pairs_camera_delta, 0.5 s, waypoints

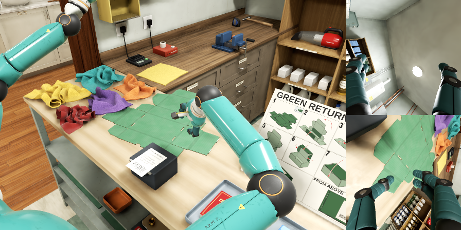R 52 26 967, -20 30 93, -27 -93 25, 40, tips 0 -29 146, 12 28 147, -12 28 147. L -215 -487 857, 44 -90 7, -38 -25 -89, 126, tips 0 84 140, 12 -83 141, -12 -83 141. Base. Camera 1555, -2 -83 -55

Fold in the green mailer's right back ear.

R: position x=+0 y=+0 z=+0 grip=+1 thumb thumb_x=+0 thumb_y=+0 thumb_z=+0 index index_x=+0 index_y=+0 index_z=+0 middle middle_x=+0 middle_y=+0 middle_z=+0 | L: position x=+33 y=+58 z=+97 rotation rx=-44.3 ry=+31.9 rz=-6.2 thumb thumb_x=+0 thumb_y=+0 thumb_z=+0 index index_x=+0 index_y=+1 index_z=+0 middle middle_x=+0 middle_y=+1 middle_z=+0
